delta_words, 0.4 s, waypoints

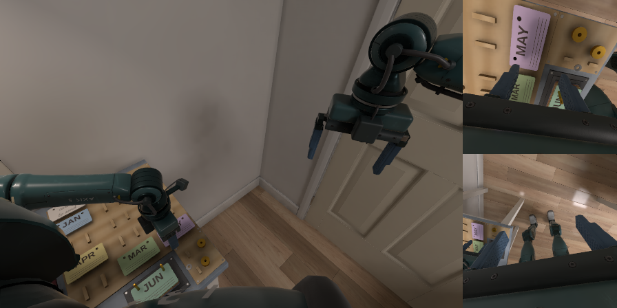R 219 293 299, 0 100 0, 94 0 -35, 110. L -174 559 278, 0 100 0, 65 0 -76, 65. Base. Head 20 43. Camera 628, 0 68 73, 100 0 0

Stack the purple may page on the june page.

R right 0 L right 6 down 15 away 44 B500500500 E499500
